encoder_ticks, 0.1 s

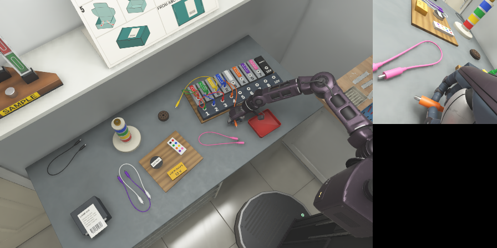R joints 85 38 -123 75 125 -21 -34, 560 -138 21, -6 5 -100, 66 75 0, 1, tips 14 29 90, 16 47 91, 5 38 54, -8 35 48, -18 34 43. Torso joints 788. Base. Camera 360 453 1261, 28 -32 -91, -77 -63 -2
3012,2475,649,2906,3465,1814,1660,1,14,29,90,16,47,91,5,38,54,-8,35,48,-18,34,43,788,0,0,2048

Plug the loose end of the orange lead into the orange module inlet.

3113,2495,590,2974,3416,1821,1737,0,18,52,74,21,25,73,5,37,53,-9,36,48,-18,34,43,789,0,0,2048
